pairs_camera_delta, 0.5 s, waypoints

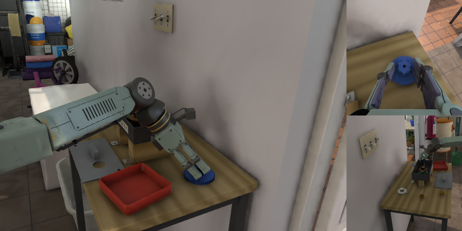R 64 127 740, 62 71 35, 8 38 -92, 46. Camera 1214, 3 -93 -38

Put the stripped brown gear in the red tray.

position x=-4 y=-61 z=-17 rotation rx=+0.1 ry=-1.3 rz=-0.6 grip=-9
